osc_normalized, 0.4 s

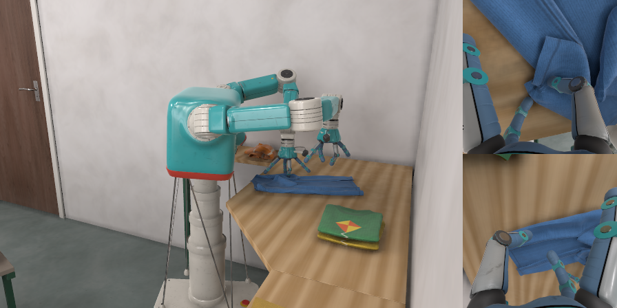R 472 -115 148, 0 -1 -100, -47 88 -1, 34, tips 0 -24 123, 96 0 108, 0 24 123, -96 0 108. L 347 109 14, 1 -7 -100, 14 -99 8, 35, tips 0 24 123, 96 0 108, 0 -24 123, -96 0 108. Base. Camera 197 -1480 564, -6 96 -28, 100 6 0

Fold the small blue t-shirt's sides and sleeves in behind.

[0.000, 0.000, 0.000, 0.000, 0.000, 0.000, 0.46, 0.000, 0.000, 0.000, 0.000, 0.000, 0.000, 0.000, 0.000, 0.000, 0.000, 0.000, 0.000, -0.004, 0.011, -0.006, 0.000, 0.000, 0.000, 0.54, 0.000, -0.029, -0.009, -0.006, 0.000, 0.006, 0.000, 0.032, -0.013, 0.007, 0.000, 0.007, 0.000, 0.000, 0.000]
